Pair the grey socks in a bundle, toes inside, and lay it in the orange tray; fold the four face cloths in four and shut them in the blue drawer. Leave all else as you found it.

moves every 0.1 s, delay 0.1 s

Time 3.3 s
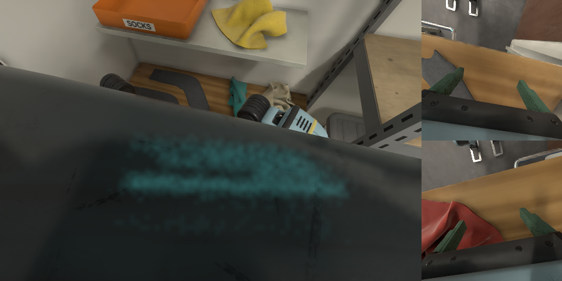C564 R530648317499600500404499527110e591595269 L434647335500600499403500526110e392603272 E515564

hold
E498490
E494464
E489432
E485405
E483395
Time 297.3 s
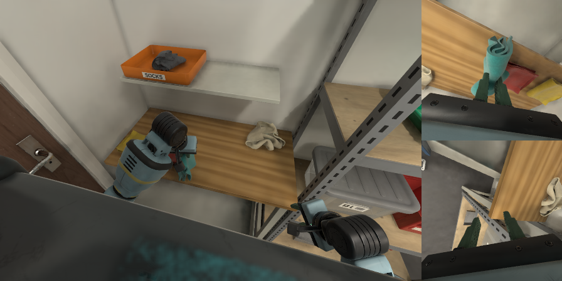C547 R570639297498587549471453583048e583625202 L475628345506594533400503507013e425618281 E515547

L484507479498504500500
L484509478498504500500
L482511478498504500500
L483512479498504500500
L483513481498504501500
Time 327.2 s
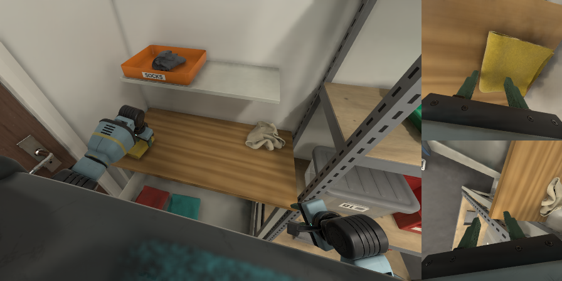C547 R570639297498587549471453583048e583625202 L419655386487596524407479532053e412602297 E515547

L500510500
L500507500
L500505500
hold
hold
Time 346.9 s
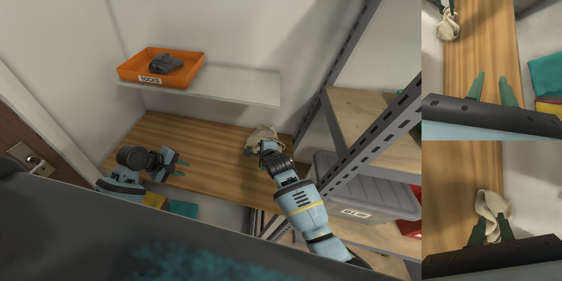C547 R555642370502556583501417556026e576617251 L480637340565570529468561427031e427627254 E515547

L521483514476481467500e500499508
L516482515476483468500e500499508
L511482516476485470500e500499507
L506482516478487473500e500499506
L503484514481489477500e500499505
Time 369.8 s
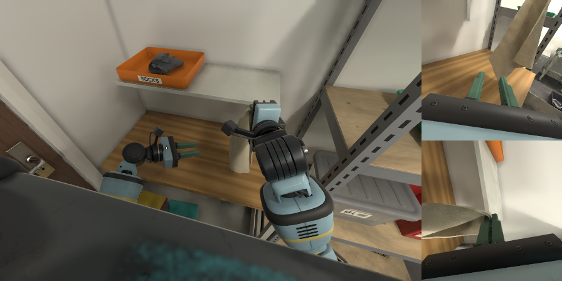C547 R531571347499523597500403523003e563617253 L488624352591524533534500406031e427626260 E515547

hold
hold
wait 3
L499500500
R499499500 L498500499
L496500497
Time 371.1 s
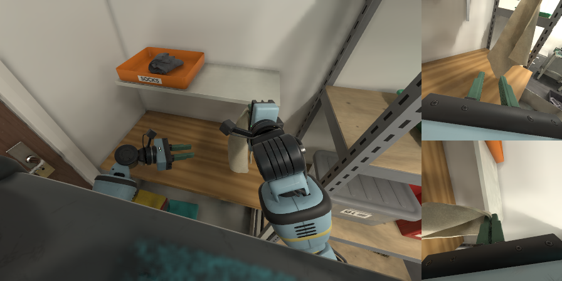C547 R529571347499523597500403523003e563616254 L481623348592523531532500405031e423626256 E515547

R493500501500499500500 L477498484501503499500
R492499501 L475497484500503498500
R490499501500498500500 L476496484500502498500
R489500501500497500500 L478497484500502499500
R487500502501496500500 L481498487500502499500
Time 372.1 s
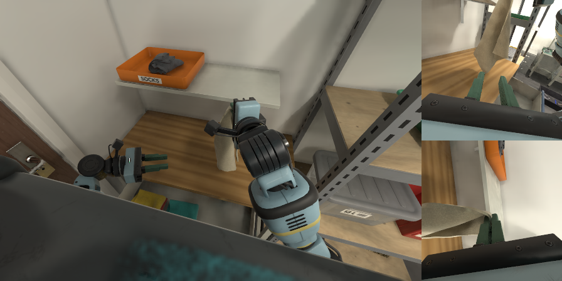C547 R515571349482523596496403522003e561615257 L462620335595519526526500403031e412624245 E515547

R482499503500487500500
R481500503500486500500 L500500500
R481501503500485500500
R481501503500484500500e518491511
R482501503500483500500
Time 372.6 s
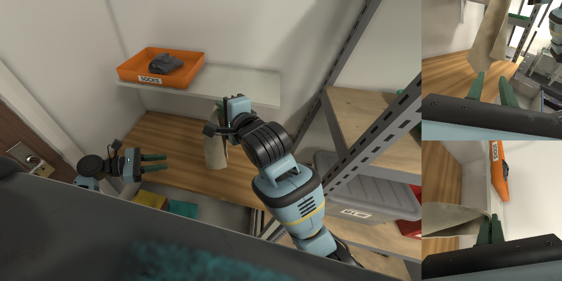C547 R505571351458523588490403520003e567611261 L462620335595519526526500403031e412624245 E515547

R483500503500482500500
R484500502500482500500
R485500502500482500500
R487500502500482500500
R488500502500482500500
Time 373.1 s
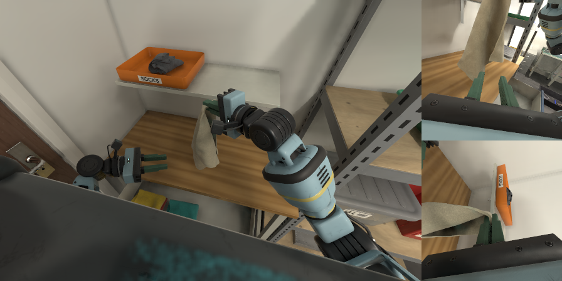C547 R496571352431522569484403516003e577604268 L462620335595519526526500403031e412624245 E515547

R489501502500482499500
R491500501500483499500
R493500501500485500500
R494500501500486500500
R495500500500487500500
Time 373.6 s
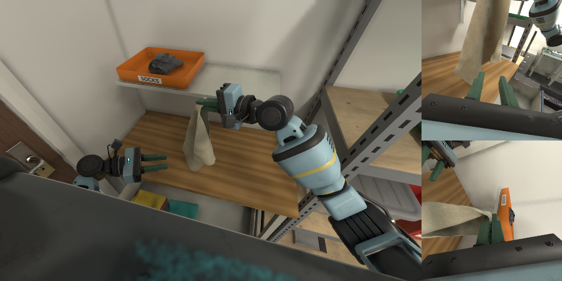C547 R491571353414523545480403510003e581595275 L462620335595519526526500403031e412624245 E515547

R496500500500488500500
R497500500499489500500
R498500500499491500500
R499500500500493500500
R499500500501494500500
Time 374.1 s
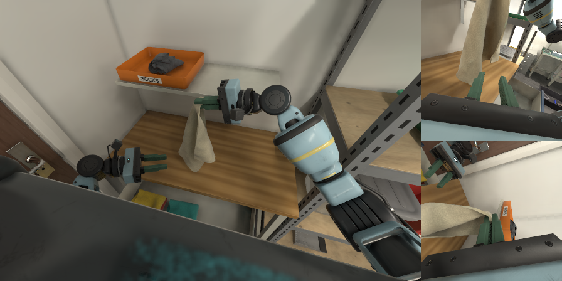C547 R490571353407522528479403507003e579591278 L462620335595519526526500403031e412624245 E515547

R500500500500496500500
R500500500500497500500
hold
R500500500500499500500
hold
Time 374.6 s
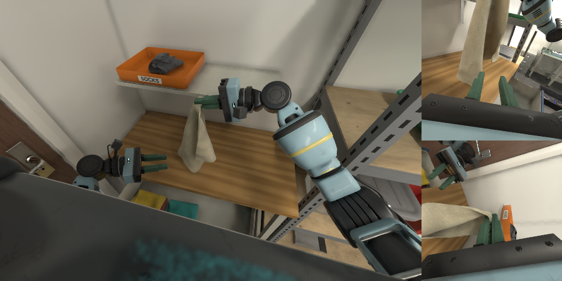C547 R490571353405522523478403505003e578590279 L462620335595519526526500403031e412624245 E515547

hold
hold
hold
hold
hold
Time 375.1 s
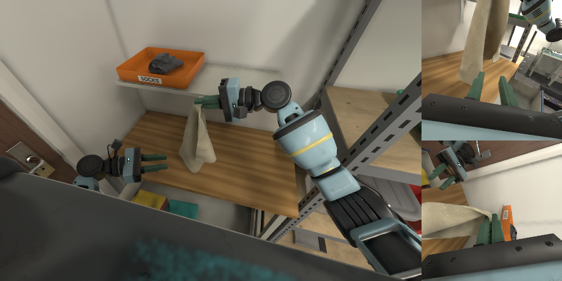C547 R490571353405522523478402505003e578590280 L462620335595519526526500403031e412624245 E515547

hold
hold
hold
hold
hold
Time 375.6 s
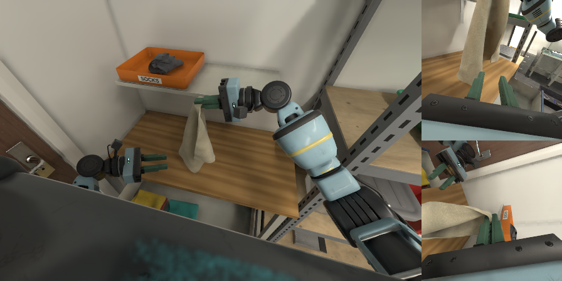C547 R490571353405522523478402505003e578590279 L462620335595519526526500403031e412624245 E515547

hold
hold
hold
hold
hold
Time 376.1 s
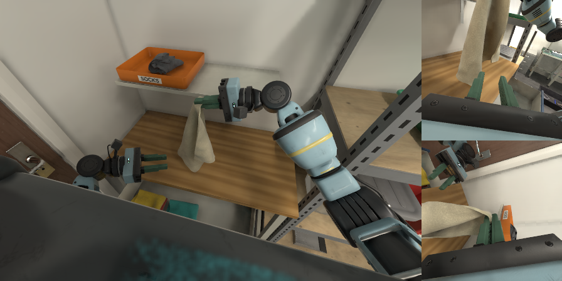C547 R490571353405522523478402505003e578590279 L462620335595519526526500403031e412624245 E515547

hold
hold
hold
hold
hold
hold
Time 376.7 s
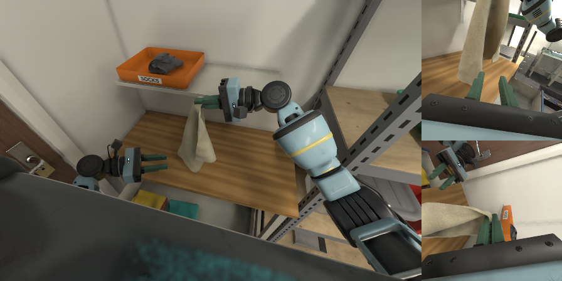C547 R490571353405522523478402505003e578590279 L462620335595519526526500403031e412624245 E515547

hold
hold
hold
hold
hold
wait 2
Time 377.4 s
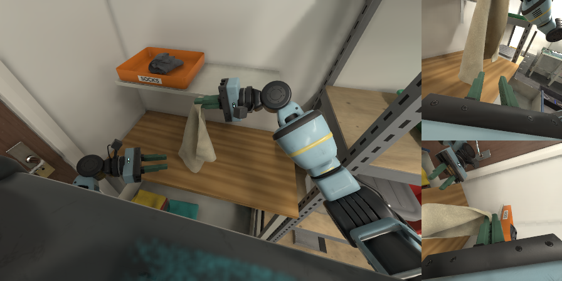C547 R490571353405522523478402505003e578590279 L462620335595519526526500403031e412624245 E515547

hold
L503500501
L507500502
L512499503
L516499503500499499500
L519499504
L521499505501499499500
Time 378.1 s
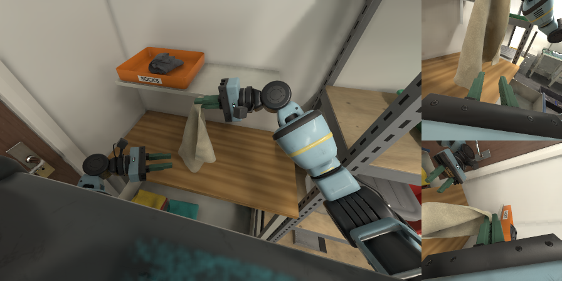C547 R490571353405522523478403505003e578590279 L468620336595518526527500404031e415625247 E515547

L521499505501499499500
L520499505500499499500
L518499504500499499500
L515499504
L511499503500499499500
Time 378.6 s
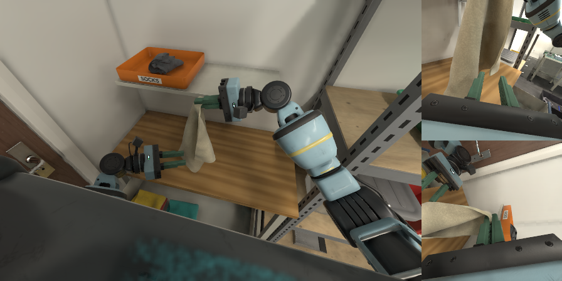C547 R490571353405522523478402505003e578590280 L479620339595516528528500404031e421626249 E515547

L507500501
L504500500
hold
hold
hold
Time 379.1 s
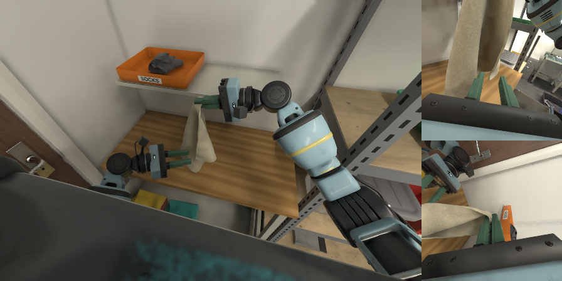C547 R490571353405522523478402505003e578590279 L482619340595515529529500404031e423626249 E515547

L502501501
L505502501
L508502502
L511502503
L513502503e511502503
L514503503
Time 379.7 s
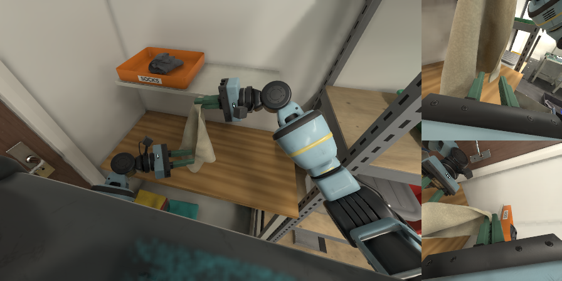C547 R490571353405522523478403505003e578590280 L486620341595515529529500404031e426627250 E515547

L512503502
L510502502
L508501502
L505501501
L502501501
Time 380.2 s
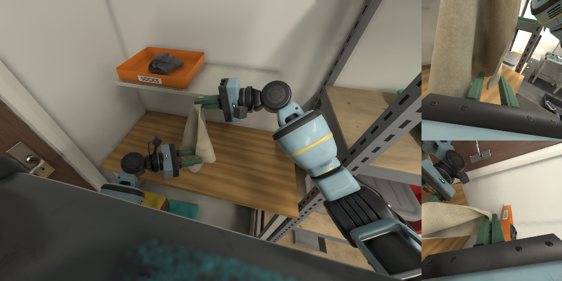C547 R490571353405522523478402505003e578590279 L492621342595515529529500404031e429627252 E515547

hold
hold
hold
hold
L500500499500500500497
hold
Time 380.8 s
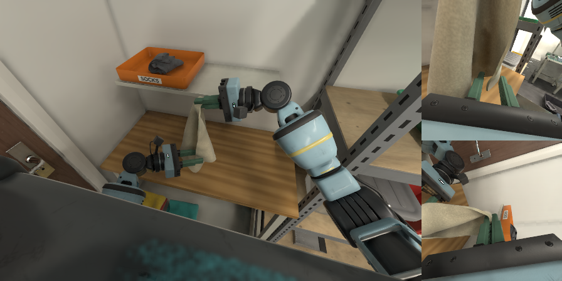C547 R490571353405522523478402505003e578590279 L492622342595515529529500404029e429627252 E515547

L500500500
L500500500500500500497
hold
L500500500500500500497
hold
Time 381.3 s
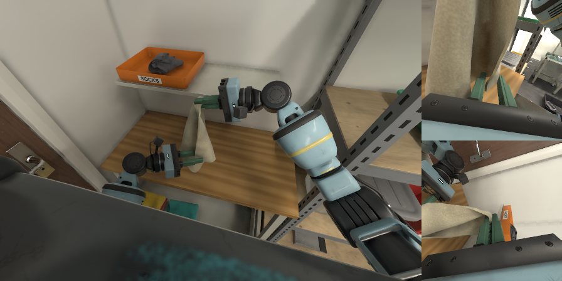C547 R490571353405522523478402505003e578590279 L492622342595515529529500404022e429627251 E515547

L500500500500500500497
hold
L500500500500500500497
hold
L500500500500500500497
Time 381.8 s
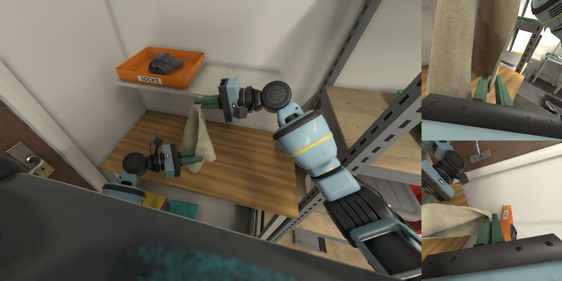C547 R490571353405522523478402505003e578590279 L492622342595515529529500404016e429627251 E515547

hold
L500500500500500500497
hold
L500500500500500500497
hold
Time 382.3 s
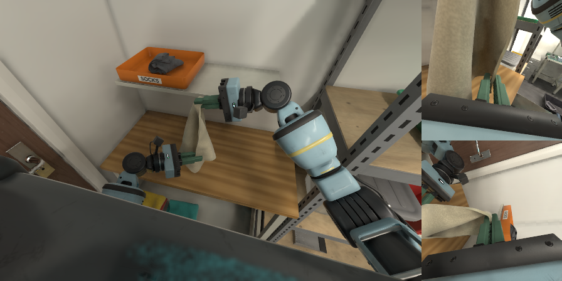C547 R490571353405522523478402505003e578590279 L492622342595515529529500404004e429627251 E515547

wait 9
L500500500500500500497
hold
hold
L500500500500500500504
hold
hold
R502500499500502499500 L499499501500499501500
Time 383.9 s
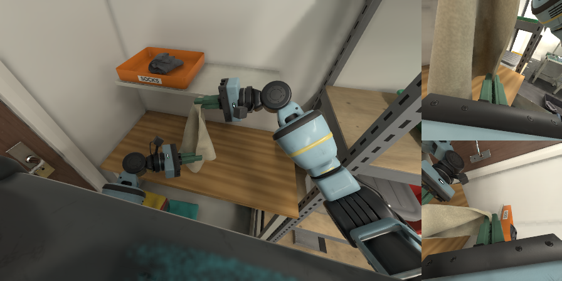C547 R490571353405522523478402505003e578590279 L492622342595515529529500404003e429627251 E515547

R504500498500504499500 L498498502500498501500
R508501498500507499500 L498496502500497501500
R511502497500510499500 L497495503499496502500
R512502496500513499500 L497494504499495502500
R513502496499514499500 L496494504499495502500
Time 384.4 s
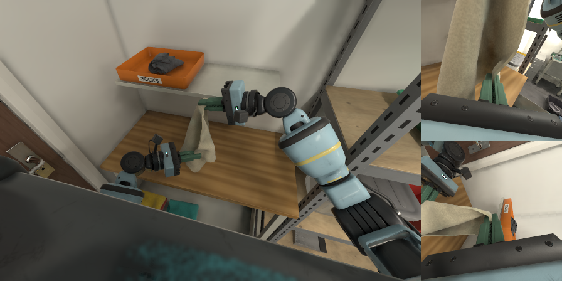C547 R494572352411524537478403509003e584593275 L491620343592519534535500406003e429627251 E515547

R513501496499514499500 L496494504499494502500
R513502497500513498500e512505490 L496494504499494503500
R512502497500513498500e508506491 L497494503499495503500
R511502497499513499500e503508492 L498495503500495503500
R510502498499511499500 L498496503503497505500
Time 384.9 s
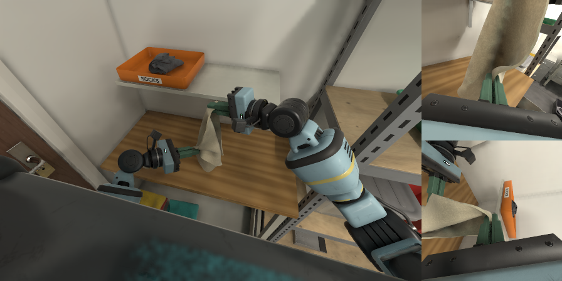C547 R501573350424527558478404517003e589597270 L489617345587524543544501410003e429628250 E515547

R510501498499508499500 L498495502507499509500
R509501498499506499500 L498495502509500510500
R508502498499506499500 L499496502510501510500
R507502497499506499500 L498496502510501511500
R506502498499506499500 L497496502510501511500
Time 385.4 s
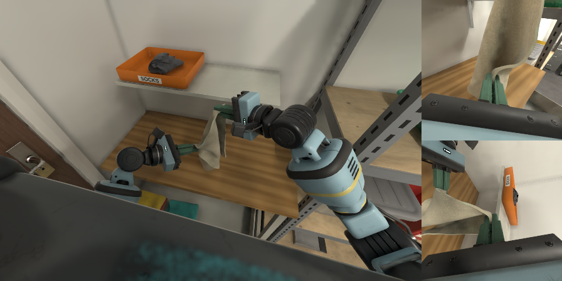C547 R506574348432529568479404521003e589601267 L488614346582532547542523412003e426627252 E515547

R506502498498506499500 L498497501510501510500
R506502498498506499500 L499497501509501510500
R507501498499506499500 L498497502509501511500
R507501499499506499500 L498496502509501511500
R506501499499506499500 L498496502510501510500
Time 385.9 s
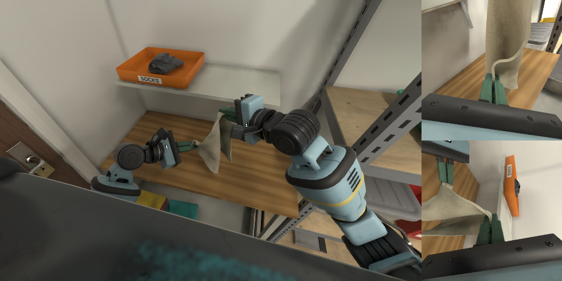C547 R510575348441532574480405526003e588603265 L487612347576540552533546417003e422626255 E515547

R506502498499506499500 L498496502510501510500
R506502498499506499500 L498496501510501510500
R507502498499506499500 L498495501509501510500
R508502498499506499500 L499495502509501511500
R508502498499506500500 L499495502510501511500
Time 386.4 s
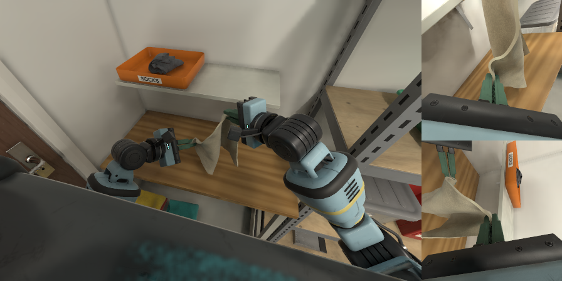C547 R513576346450535580482406529003e586605263 L486610348569544558520565427003e419625257 E515547

R508503498498506500500 L498494502510501510500
R508503498498506499500e501501498 L499494502509501510500
R509503497499506499500e502501498 L499493502509501510500
R510504497499506499500 L499492502509500510500
R512506497497508499500 L499492502507498510500
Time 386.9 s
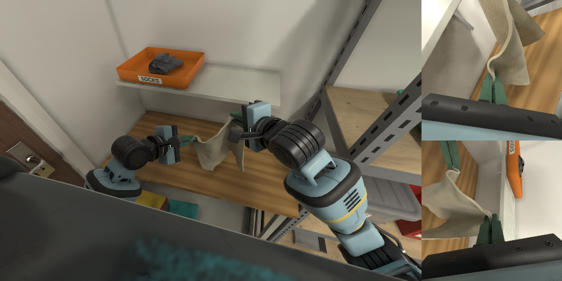C547 R518578345460537584484407534003e586607262 L485606349560546565505580440003e417624260 E515547

R514505496495511500500 L499490503504496509500
R517508495494513501500 L500489504501495509500
R519509495494513501500 L501488504501495509500
R519510495494513500500 L501486503501494508500
R519511494494513500500 L501485502501494508500
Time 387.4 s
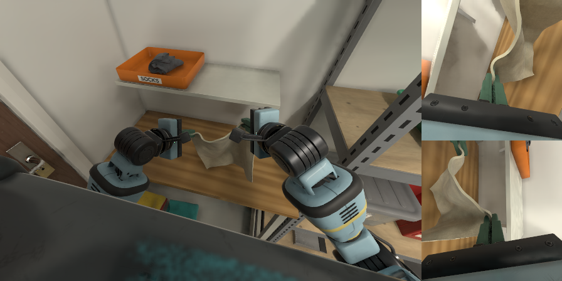C547 R528582342480546586494411546003e583609260 L485600351546552572496582443003e423623268 E515547

R518510494494513500500e497502497 L501486502501495509500
R516510495494513501500e496501499 L501488501501495509500
R514510495495513501500e494503499 L502489500501496507500
R513511494495513501500e492504499 L503491500500497507500
R511508494496512501500 L503490500500498506500
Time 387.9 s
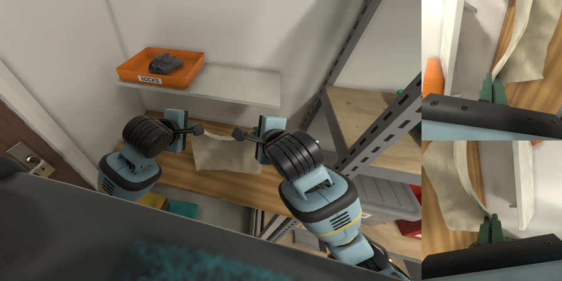C547 R536588339500555584508417555003e580611258 L486593352531557576489582444003e430620278 E515547

R508506495496510501500 L503492499500498505500
R505506496497507500500 L502496499500499504500
R504504498498505500500 L501497500500499503500
R502502499 L501498500
hold
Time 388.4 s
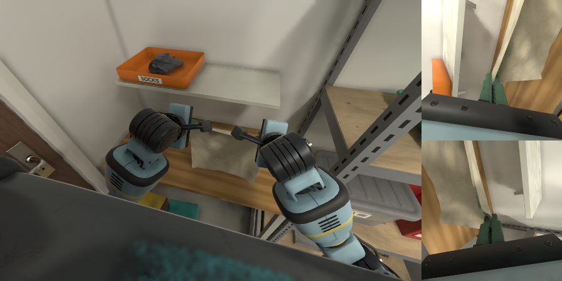C547 R539591338509559580515419557003e578612258 L487590352526559577485581443003e433618283 E515547

hold
hold
hold
hold
hold
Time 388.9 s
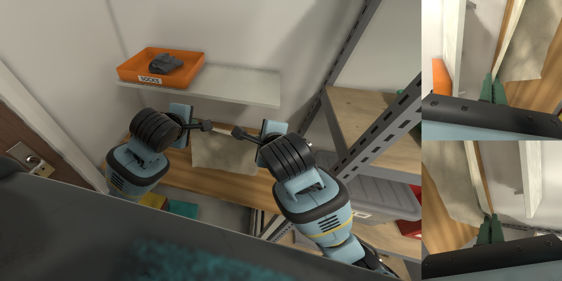C547 R539591338509559580515419557003e578612258 L487590352526559577485581443003e433618283 E515547

hold
hold
hold
hold
hold
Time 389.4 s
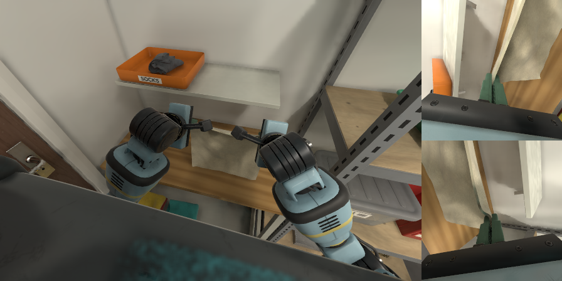C547 R539591338509559581515419557003e578612258 L487590352526559577485581443003e433618283 E515547

hold
hold
hold
hold
hold
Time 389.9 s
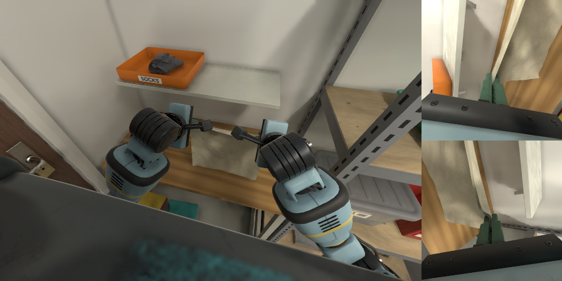C547 R539591338509559581515419557003e578612258 L487590352526559577485581443003e433618283 E515547

hold
hold
hold
hold
hold
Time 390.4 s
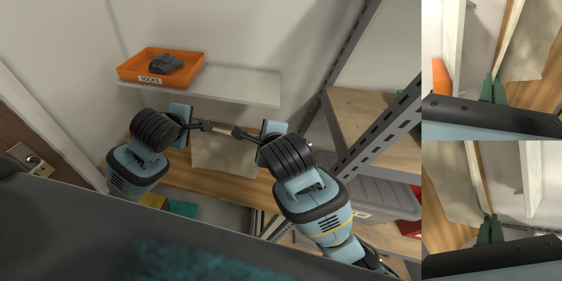C547 R539591338509559581515419557003e578612258 L487590352526559577485581443003e433618283 E515547

hold
hold
hold
hold
R500503497499501501500 L499503497499500500500
R499506493498501501500 L498507493498500501500
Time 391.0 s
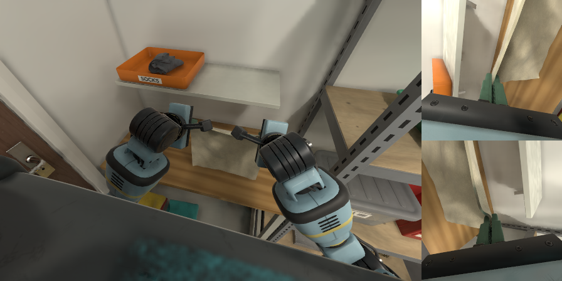C547 R539591338509559580515419557003e578612258 L487590352526559577485581443003e433618283 E515547

R499511490497500501500 L497511491497500501500e493502494
R499516490495500501500 L497515491495500502500
R500521494494500501500 L498521494495501502500
R500523498495500501500e503505491 L500524498495501501500
R501523501496500502500e504504492 L500523501495500501500
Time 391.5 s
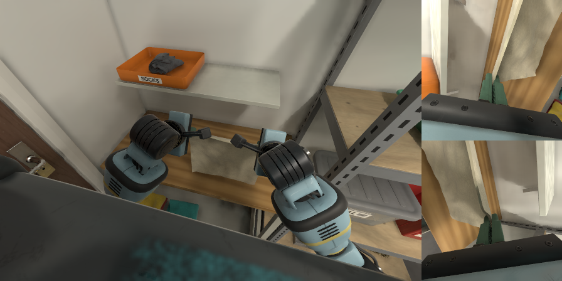C547 R539599334508565576517424563003e578615253 L486599348525565572483576437003e430620278 E515547

R501522504496500502500e503504493 L501521504496500502500
R503520508496500501500 L502520508497500501500
R504517513497500500500 L503517513497500501500
R505516517497500501500 L505516517497500501500
R506515519498500501500 L506515520498500501500
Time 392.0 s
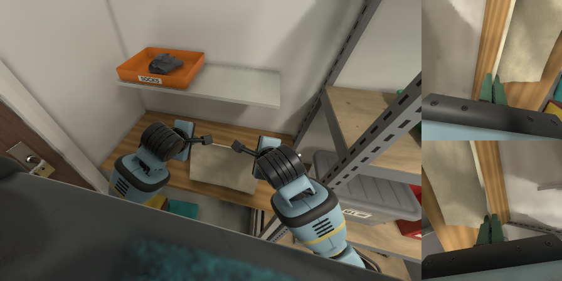C547 R540610338507570571518429568003e578616252 L487610352523570567481571432003e431621277 E515547

R505515519498500501500 L505515519498500500500
R505514518 L504514518498500500500
R505514517499500500500e502496506 L504514517e502497508
R505515517498500500500 L505515517499500501500e502497508
R505515517 L505515518498500501500e504497507
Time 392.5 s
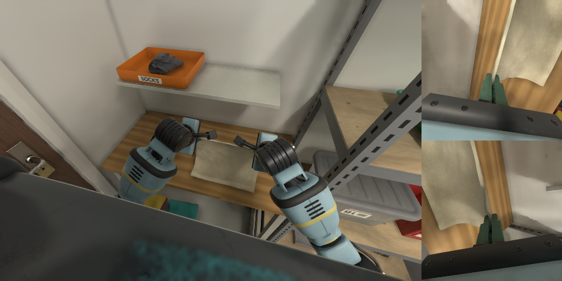C547 R543619348506572569519432570003e579614255 L490618362523573565481569430003e433619280 E515547

R505513517499500500500 L505513518e506496507
R505513517499500500500 L505513517499500500500e505497507
R505514517 L505514517
R505514518 L505514518
R505512519 L505512518
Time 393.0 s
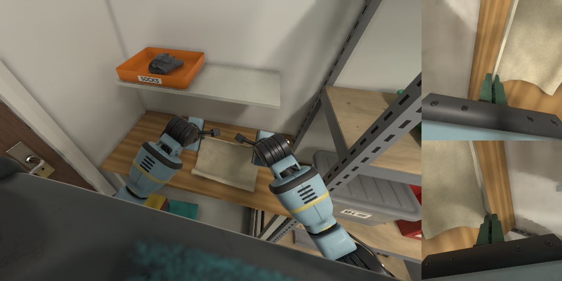C547 R546626358506574567519433572003e577612258 L493626372523574563481567428003e436617284 E515547

R505513518 L505512518
R506513518 L505513518
R506513518 L505513518
R505513518 L505513518
R505513518 L505513519
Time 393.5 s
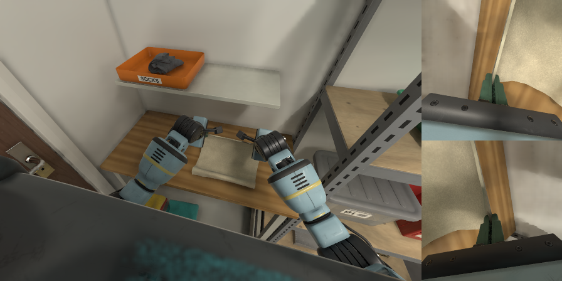C547 R548634368506574567519433572003e575609263 L495634382523574563481567428003e440615289 E515547

R505512518e498490511 L504512518
R505511516 L504511516
R504508513 L504509513
R503507509 L502507510
R502504506 L501503506
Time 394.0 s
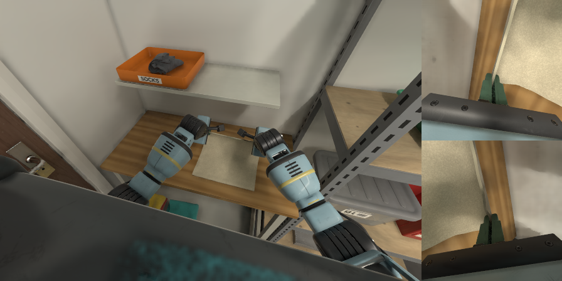C547 R551640377506574567520433572003e573605268 L498640391523574563481567428003e445612293 E515547

R501502503 L501501503
hold
L500500500
hold
R500500499499500500500
hold
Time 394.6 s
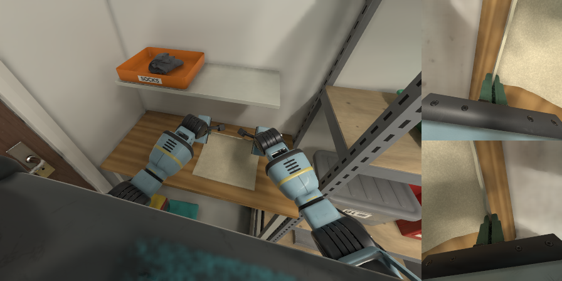C547 R551641378506574567519433572003e573604268 L498640393523574563481567428003e445611294 E515547

R500497498499500500500 L499497497499500501500
R499494495498500501500 L498494494498500501500
R497491490497500501500 L497491490497500501500e494500501
R496490486496500501500 L496489487496500501500
R496491483495500501500 L495491484495500501500
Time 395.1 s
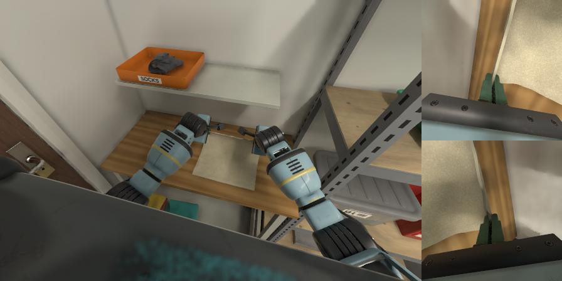C547 R550637374505577564520436574003e574605267 L497637388522577560480564426003e443612293 E515547

R495493481495500501500 L495493482494500502500
R495497480494500502500 L495497481494500502500
R494500479493501502500e503504494 L494500479493500502500
R494501478493500502500 L493502478493500502500
R494501477493500502500 L493502478493500502500
